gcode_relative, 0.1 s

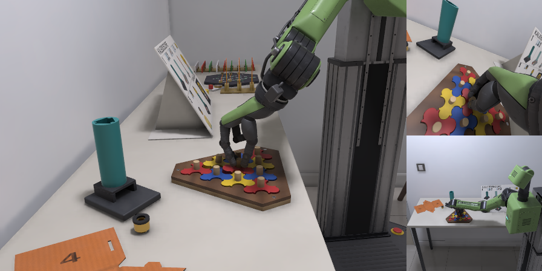R 431 -562 40, 5 -3 -100, -64 -77 -1, 6, tips 15 33 125, 24 53 125, 7 56 124, -10 42 58. Base. Camera 1094 -676 344, -94 6 -35, 8 100 -4

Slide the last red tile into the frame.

G91 G1 X0.0 Y0.0 Z0.6 A0.0 B0.0 C0.0 S0.0
